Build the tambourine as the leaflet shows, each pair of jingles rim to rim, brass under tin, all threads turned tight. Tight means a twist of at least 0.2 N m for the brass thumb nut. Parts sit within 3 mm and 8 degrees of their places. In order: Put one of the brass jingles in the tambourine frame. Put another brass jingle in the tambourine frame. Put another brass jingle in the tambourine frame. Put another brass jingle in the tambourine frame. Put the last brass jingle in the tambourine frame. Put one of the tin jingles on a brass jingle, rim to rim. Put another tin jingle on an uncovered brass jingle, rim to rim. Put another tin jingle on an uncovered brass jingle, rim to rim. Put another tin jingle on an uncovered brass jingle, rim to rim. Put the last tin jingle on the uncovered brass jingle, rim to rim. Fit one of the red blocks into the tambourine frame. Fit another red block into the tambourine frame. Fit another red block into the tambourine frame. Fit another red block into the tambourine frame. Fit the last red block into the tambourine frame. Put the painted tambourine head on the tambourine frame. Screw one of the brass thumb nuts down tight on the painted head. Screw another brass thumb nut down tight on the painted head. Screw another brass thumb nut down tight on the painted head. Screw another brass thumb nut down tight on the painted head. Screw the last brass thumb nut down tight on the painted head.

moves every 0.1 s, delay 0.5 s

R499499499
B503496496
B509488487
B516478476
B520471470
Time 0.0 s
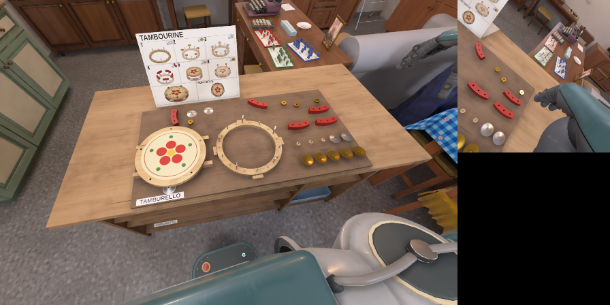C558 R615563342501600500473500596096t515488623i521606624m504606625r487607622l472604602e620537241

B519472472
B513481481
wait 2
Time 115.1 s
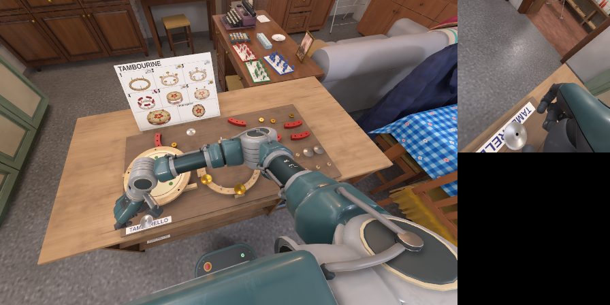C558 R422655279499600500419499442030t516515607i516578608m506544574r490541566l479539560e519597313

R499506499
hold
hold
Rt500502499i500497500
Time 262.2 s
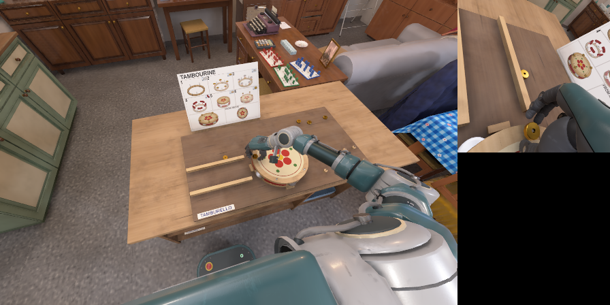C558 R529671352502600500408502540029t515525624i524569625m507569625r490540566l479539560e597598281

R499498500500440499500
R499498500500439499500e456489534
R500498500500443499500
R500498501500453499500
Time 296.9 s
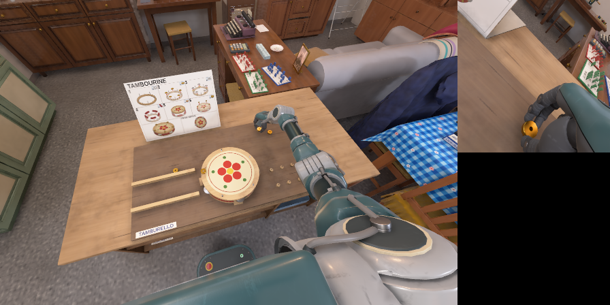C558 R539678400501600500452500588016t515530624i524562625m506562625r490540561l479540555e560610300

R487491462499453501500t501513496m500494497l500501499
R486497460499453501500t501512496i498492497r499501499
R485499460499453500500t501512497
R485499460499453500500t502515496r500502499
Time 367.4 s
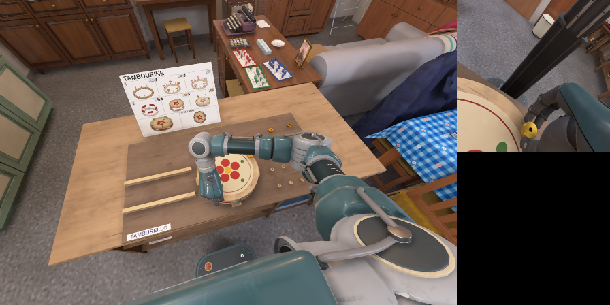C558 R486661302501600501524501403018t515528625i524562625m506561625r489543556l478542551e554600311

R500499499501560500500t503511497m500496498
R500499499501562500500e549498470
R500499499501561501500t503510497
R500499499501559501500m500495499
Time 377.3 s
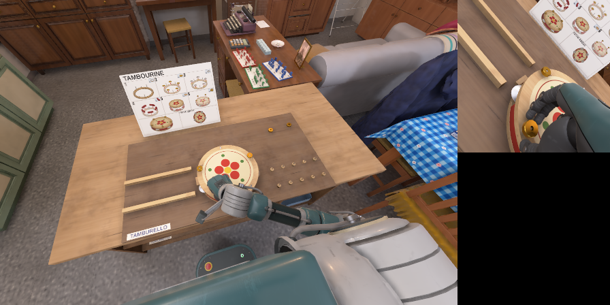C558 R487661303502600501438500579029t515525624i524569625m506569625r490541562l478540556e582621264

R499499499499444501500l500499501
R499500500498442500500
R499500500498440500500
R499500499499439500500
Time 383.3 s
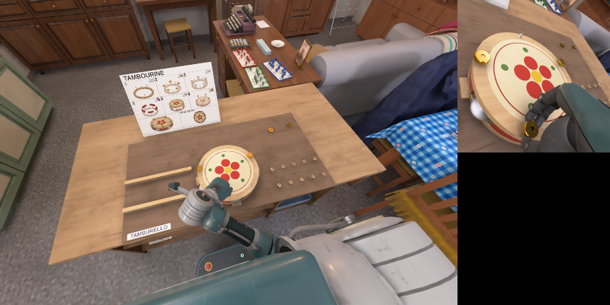C558 R487661302501600501542499591021t514529624i523566625m505564625r490543556l478541551e549636246

R499498501499438501500m501501500r500500504l501498505
R498498500499439501500i500501500m501501500r500499503l501498505
R499499500499441501500r500498505l500500502
R499499500499444501500r500498504l500500502
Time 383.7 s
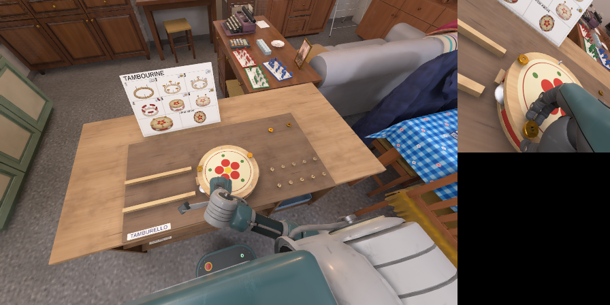C558 R487661302502600501481499598028t514525624i523568625m505567625r490543556l478541551e567631253

R499499500499446501500r500500502
R499499500499448501500r500500502l501499502
R500499500499448501500r500500502l500500502
R500499500499445500500l500500502
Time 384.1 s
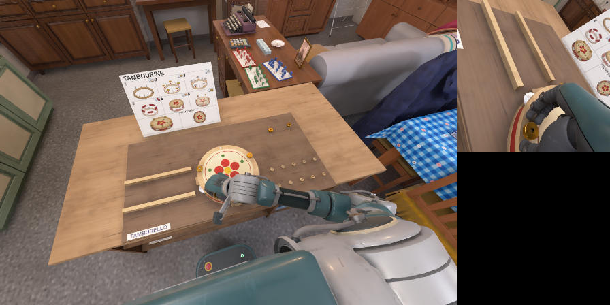C558 R486661302502600501413501550029t515525624i523569625m506569625r490542560l479539556e587614273

R499500499499442500500r500499501
R498500499499439500500
R499500499499438500500
R499499500499438500500
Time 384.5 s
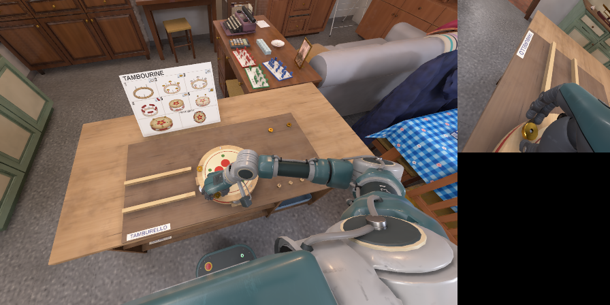C558 R486661302501600502402501479030t515525624i523569625m506569625r490541564l479539558e588599292

R499500499499442499500
R499500499500453499500
R500500499500467498500e471495512
R500500500500483499500
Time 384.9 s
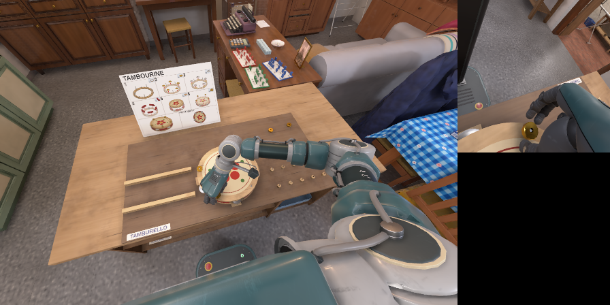C558 R486661302500600502447501415030t515525624i523569625m506569625r490540566l478539559e576597304

hold
hold
hold
Rt500504500i500496500m500496500
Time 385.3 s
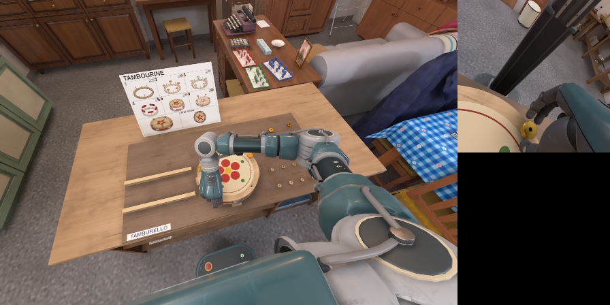C558 R487662302499600501515501401030t515525624i523569625m506569625r490540566l478539559e558597312

R499499498501501499500i500495500
Rt500504500i500495500m500496500
R500500499501502500500t500504500i500496500m500496500
R500500499500505500500t500504499i500498499m500499499
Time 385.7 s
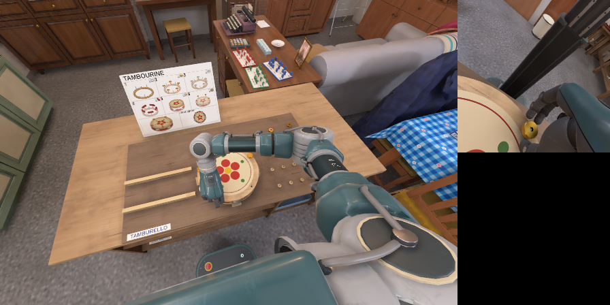C558 R487662302500600500524500403030t515525624i523569625m506569625r490540566l478539559e554596314

R500500499500510500500t501514496i499494498m500495498r500501498l501501498
R500499499500520500500t503523492i498489496m500491496r500500497
R500499499500532500500t504526490i498487496m499490496r500500497l501500497
R500499498500546500500t505526489i498487495m499490495r500500497l501500498
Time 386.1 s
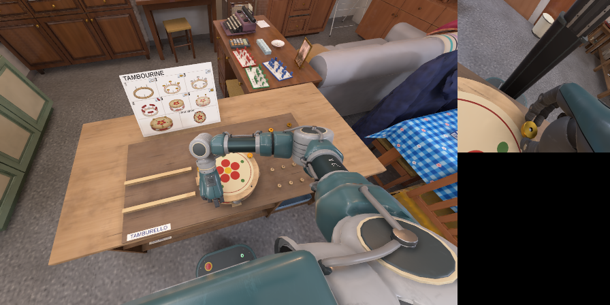C558 R487662302500600501523501403021t515528624i523564626m506564625r490540566l478539559e554596314

R500498498501556500500t505527489i498485495m499488495r500500497l500500498e548500478
R500498498501562500500t505526490m500489496r500500497l500500498
R500498498501563501500t505525491i498486495m500490496r500500497l500500498
R500498498500559501500t505523492i499487496m500491497l500501498
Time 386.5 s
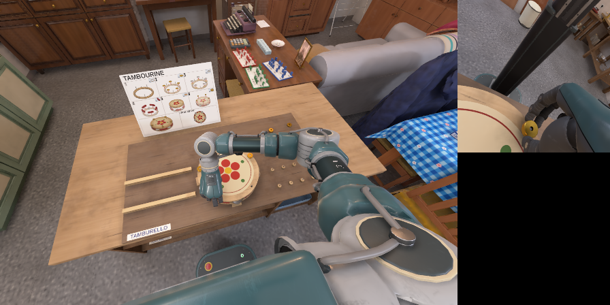C558 R487662302501600501504501400017t514531624i523563625m506562624r490540564l479540557e558597312

R500498498500555501500t505520493i499489497m500492497r500501497l500501498
R499499498500553500500t505517494i499490497m500493497l500501498
R500499498501552500500t505515496i498492498m500494498
R500499498501551500500t504513497i498493498m500495498r500501499l500501499
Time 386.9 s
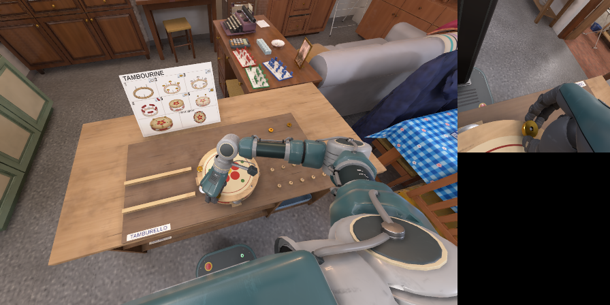C558 R487662302502600501426502433016t513531624i523562625m506561624r490540560l479539554e579597301

R500499497501554500500t504512497m500496498
R499500497501558500500t503510497i499493498m500496498r499501499e490545449
R498500497502561500500t503509498r499501499
R498499497502563499500t503509497
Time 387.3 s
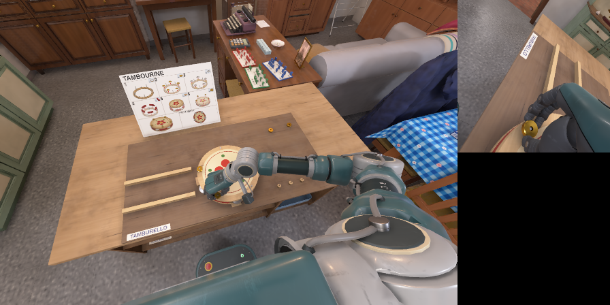C558 R487662303501600500400502491016t514531624i524563625m506562624r490541557l478541552e588598293

R497499498501564499500t503512496i499492497m500495498r500501500
R497499498501564499500e435543453
R497499498501563499500t504515496i499491497m500494498
R498499498501561499500t504518494i498489497m500492497e428525468
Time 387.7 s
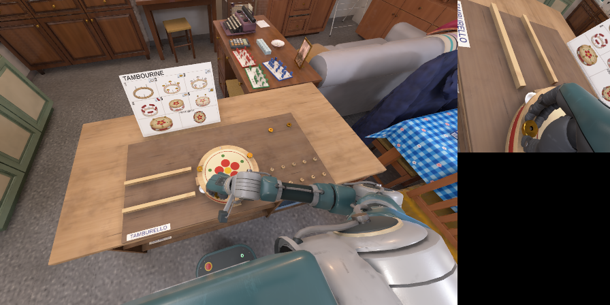C558 R487661302501600500421501561017t515531624i523564626m506562624r490542556l478542551e589609277

R498500499501551499500t505520494
R498500499501538499500t504519494
R498500499500522499500t504518494
Rt504516495
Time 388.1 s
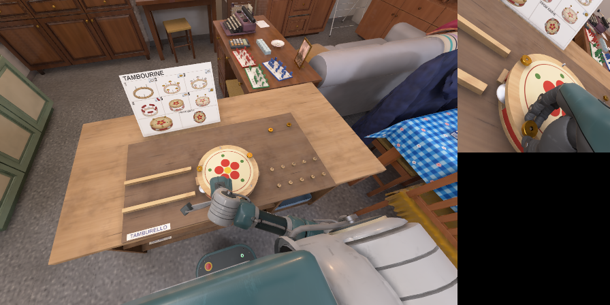C558 R487662302501600500506500600017t514531624i524563625m506562624r490543556l478542551e563632253

Rt504515495i499490496m500493497
Rt504514496i499491497
Rm500494498
Rt502507498i499495499m500497499
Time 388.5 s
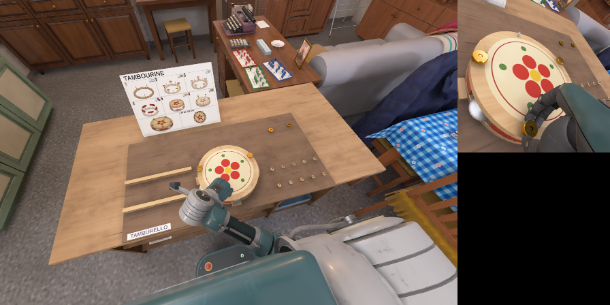C558 R487661302501600501555499583016t514531624i523563625m506562624r490543556l478542551e547636247

R498500500500499500500t499500500i499500500m499500500
R498500500501495500500t500499500i500501500m500501500
R498499499500490500500t500499500i500501500m500501500
R499500498500480500500t501498500i500502500m500502500
R499500499500469500500t501497500i500502500m500502500e540493514
R500500499500457500500t500497500i500504500m500504500
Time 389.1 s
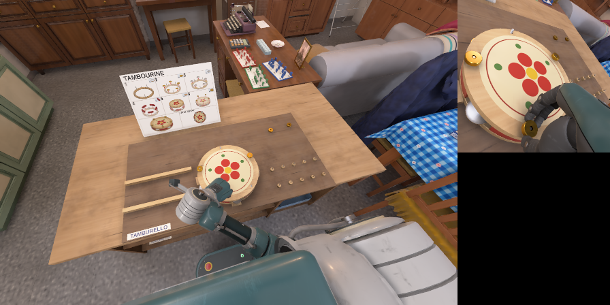C558 R487661302501600500558499581018t515530624i524564625m506562625r490543556l478542551e543637246

R500499499500447501500i500503500
R500499499499441501500t500499500r500499501l500500501e569468537
R500498500499438500500t500499500r500498504l500499504
R500498501500438500500r500497504l500499503
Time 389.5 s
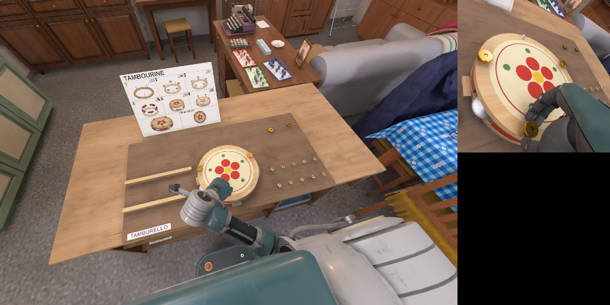C558 R487661302501600501536499593023t515527624i524566626m506565625r490543556l478542551e553635249

R499498500499438501500m500501500r500499506l501498505
R498498500499441501500l500500503
R498498500499444501500t501499500r500500504l500500502
R499499499499446501500l500500502
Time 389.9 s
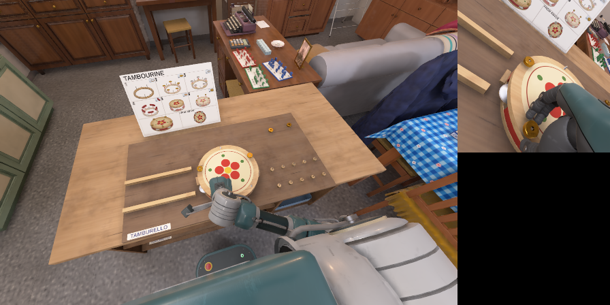C558 R487661302501600501470500596028t514526624i524569626m506568625r490542557l478541552e571629258

R499499499499448501500r500500502
R499499500499449501500
R499500500499447500500r500500501
R500500500499445500500l501499501
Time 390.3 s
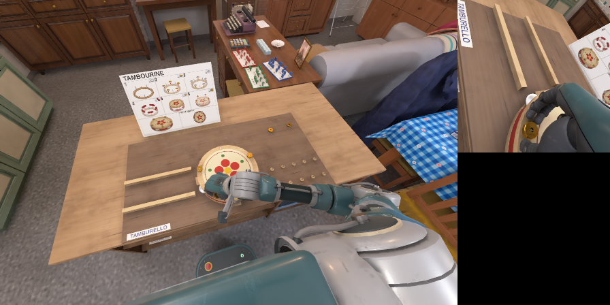C558 R486661302502600501406501533029t515525624i524569626m506569625r490540564l478540557e589606282

R499500499499442500500
R499500499499440500500
R499500499499438500500
R499500499499438499500
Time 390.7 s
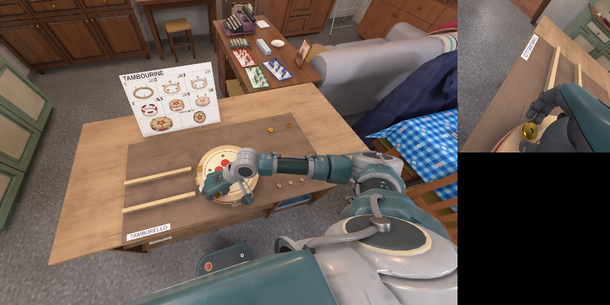C558 R486661302501600502404502472030t515524624i524569626m506569625r490540566l478540559e588597294

R499499499499445499500e452496522
R498499499499457499500
R499500499500473499500
R500500499500487499500
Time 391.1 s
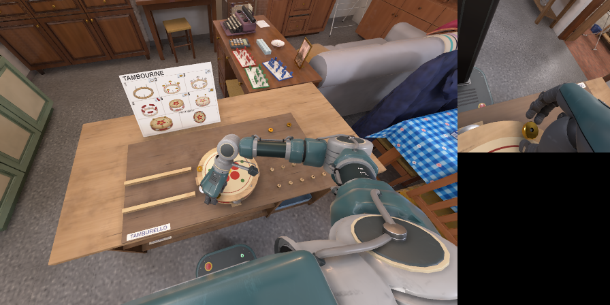C558 R487662302500600502452502412030t515524624i524569626m506569625r490540566l479539560e574596305

hold
hold
hold
R498500499t500502500i500496500m500497500
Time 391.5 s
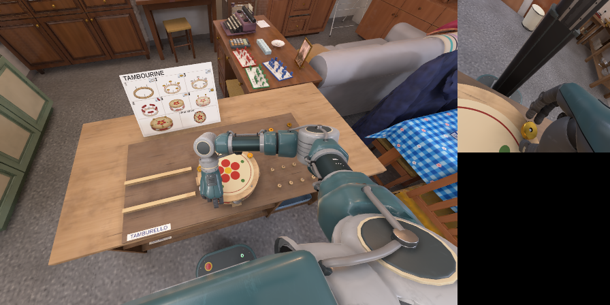C558 R487662302500600501518501402030t515524624i524569626m506569625r490540566l479539560e557595314

R498500499501501500500t500504500i500494500m500496500
Rm500496500
R500500499500502500500t500504500i500496499m500496500
R500499499500505500500t500503500m500496500
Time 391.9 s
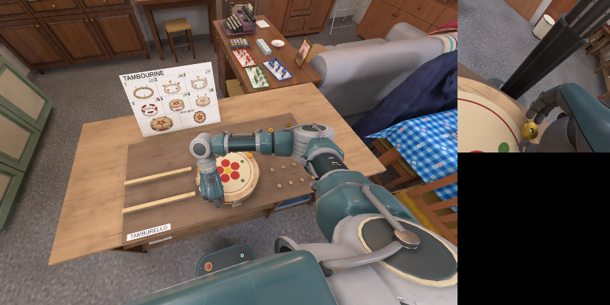C558 R487662302500600501525500403030t515524624i524569626m506569625r490540566l479539560e554595314

R500499499500510500500t500505499i500496499m500498499
R499499499500520500500t502519494i499490497m500493497r500500497l500500498
R500499499500532500500t504530488i497484495m499488494l501500497
R500499499501546500500t504527489i497486495m499490495r500500497e540500485
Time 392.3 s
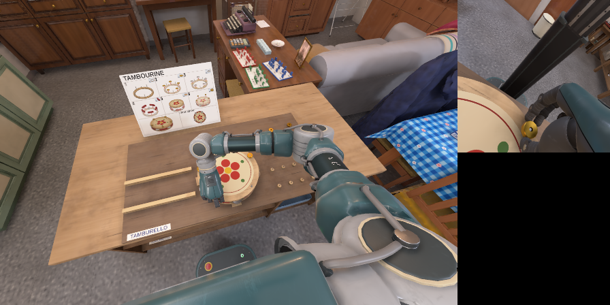C558 R487662302500600501524501403022t515528624i524564626m506565625r490540566l479539560e554595314

R500499498501556500500t504522493i498487496m500491497r500500497l501501497
R500499498501562500500t505521493m500492497r500500497
R500498498500563501500r500500497l500500498
R500499498500559501500t505520493i498489496m500493497r500500497l500500498
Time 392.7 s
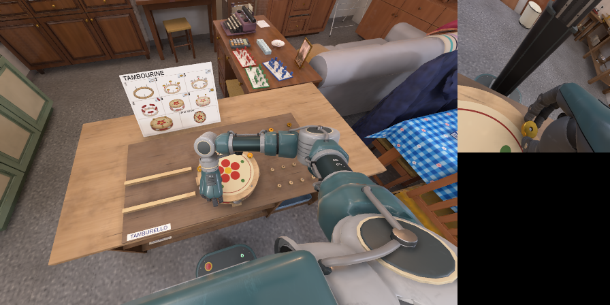C558 R487662302501600501497501400016t514531624i524562625m506561624r490540564l479539558e561596312

R500499499501554501500t505516495i498490497m500494498l500500498
R500499499501551500500t505514496i498491497m500495498r500501497l500501498
R500499498501550500500t505512497i498492498m500496499l500501498
R500500498501550500500t504511497
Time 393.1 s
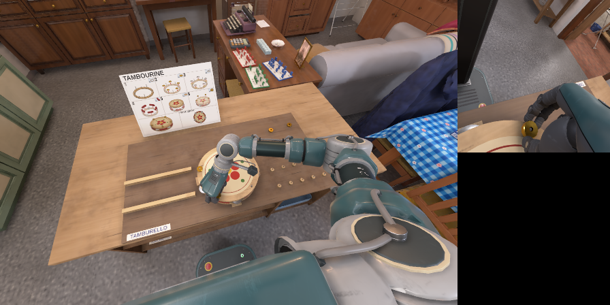C558 R487661302501600501426502433016t513531624i524562625m505561624r490540560l479540555e579596302

R500500498501553500500m500497499r500501499l500501499
R499500497501556500500t503510497
R499500497501559500500r499502499
R498499497501561499500
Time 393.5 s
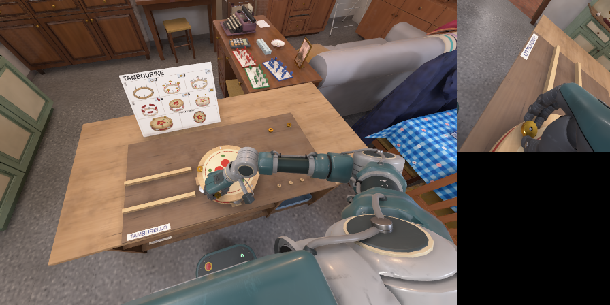C558 R487661303501600501401501489017t514530624i524562625m506562624r490540558l479540552e588596295

R497499498501563499500t504511497m500496498
R497499498501564499500
R497499498501564499500
R498500498501563499500e426530465
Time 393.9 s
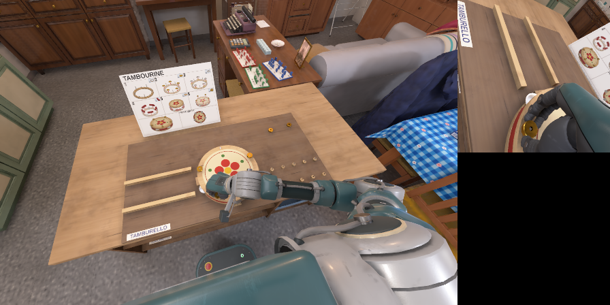C558 R487661302500600500425500566017t515530624i524563626m506562625r490542556l478541551e588612275

R498500498501554498500t504513497i498491497
R498500498500541498500
R498500499500524499500
Rt504513496
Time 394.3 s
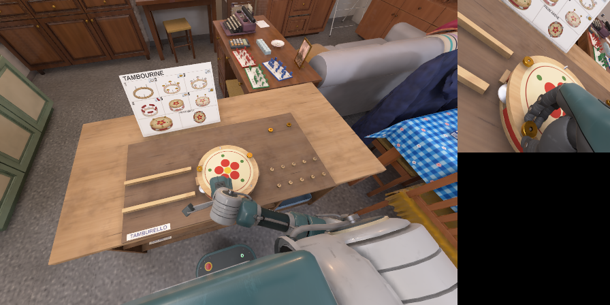C558 R487661303500600500491500600017t515530624i524562626m506562624r490543556l478541551e572627260

hold
R498500499500501499500t504512496
Rt504511497i499491497m500497499
R498500499500500500500t504512497
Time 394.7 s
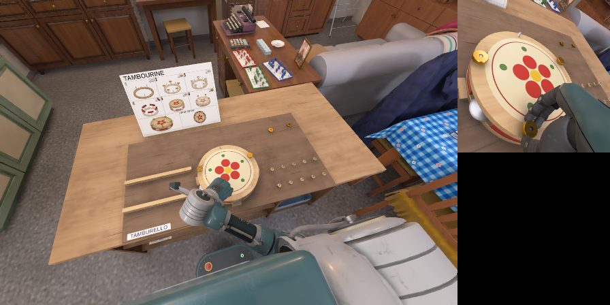C558 R487661302501600500557499582017t515530624i523563626m506562624r489543556l478541551e546636248

Rt504515496i499489497m500495499
Rm500495498
Rt502509498i499493498m500497499
R498500499500499500500t500501500i499499500m500500499
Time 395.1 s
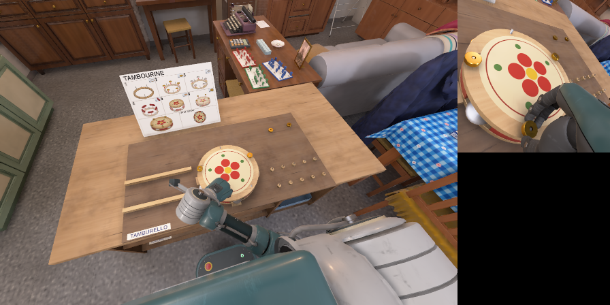C558 R487661302501600501559499581017t515530624i523563626m506562624r490543556l478541551e544637248

R498500499500496500500t500499500i499501500m500501500
R498500499500491500500t500499500i500502500m500502500
R499500499500483500500t500498500m500502500
R499500498500471500500t501497500i500502500m500503500e531495500
R500500498500459500500i500503500m500504500
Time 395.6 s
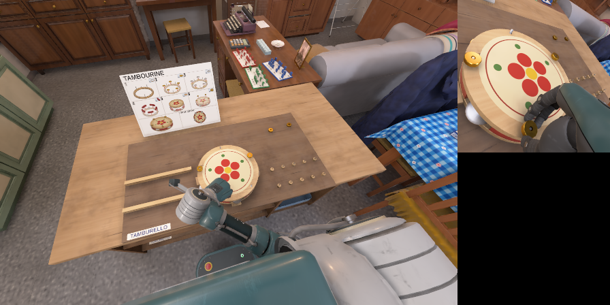C558 R487661302501600501559499581017t515530624i524563626m506562625r490543556l478541551e544637248

R500499498500448500500t500498500
R500499500500442500500
R500499501500439500500t500499500i500502499r500499502l500499501e568462544
R499499501499438500500t500499500r500498506l501498505
